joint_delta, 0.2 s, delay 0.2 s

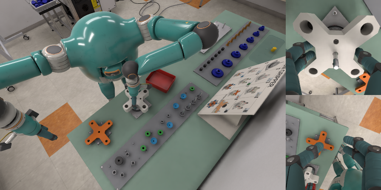R joints 118 99 -61 112 -65 106 4, 420 -334 232, 0 1 -100, -73 -68 -1, 39, tips 0 -28 145, 12 28 147, -12 27 147. L joints 134 53 -91 130 -77 73 75, 340 44 80, 0 0 -100, 88 -47 1, 81, tips 0 52 145, 12 -47 147, -12 -46 147. Torso joints 373. Base. Camera 703 -40 756, -47 16 -87, 40 91 -5

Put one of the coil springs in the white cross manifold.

R501500500500500501500501t500500500i500500500m500500500 L516545521450552542410509t500502500i500493500m500493500 B500500500
